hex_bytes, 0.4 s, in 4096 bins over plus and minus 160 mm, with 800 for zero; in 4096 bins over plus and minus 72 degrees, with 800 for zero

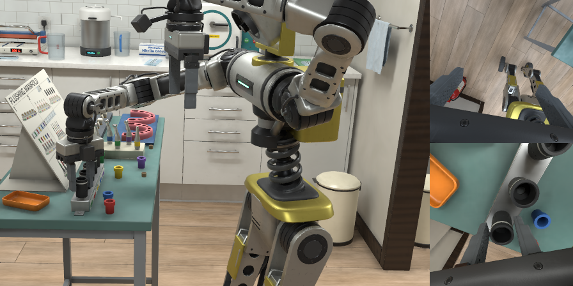R -319 560 1350, 0 100 0, 75 0 66, 38. L -51 236 1029, 0 100 0, -30 0 95, 110. Base. Camera 626, 1 30 95, 100 -5 0

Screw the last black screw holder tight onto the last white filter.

8018037F98017FF259A7B800800800800800800000800800800
